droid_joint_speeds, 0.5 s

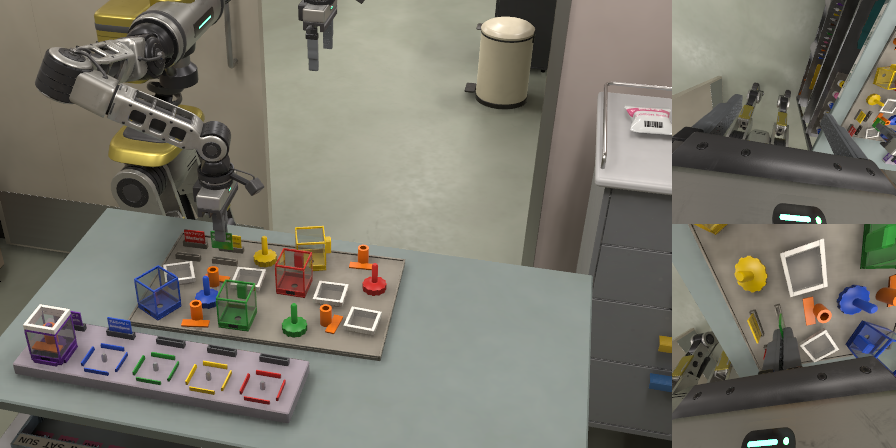R joints 13 109 -35 115 -80 64 13, 301 -458 86, -1 1 -100, 4 -100 -1, 2. L joints 121 3 -95 78 -59 94 -106, 400 -53 307, 0 0 -100, 0 -100 0, 110. Torso joints 459. Base. Camera 895 -1863 1123, -21 80 -56, 97 25 0

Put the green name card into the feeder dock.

[0.15, 0.06, -0.10, -0.70, 0.33, 0.24, -0.78, 0.97, 0.00, 0.00, 0.00, 0.00, 0.00, 0.00, 0.00, 0.00, 0.000, 0.000, 0.000, 0.000]
